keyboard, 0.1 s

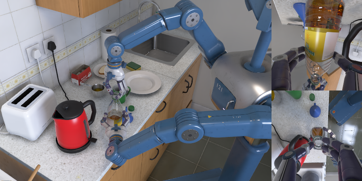R -69 679 862, -1 100 0, 87 1 -49, 20, tips 0 -16 145, 12 23 146, -12 20 146. L -63 801 850, -8 0 100, -100 0 -8, 70, tips 0 49 145, 12 -38 146, -12 -39 147. Camera 942, 2 61 79, 100 -4 0

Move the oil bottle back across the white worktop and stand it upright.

R> a1 w6 x15 L> s10 z35
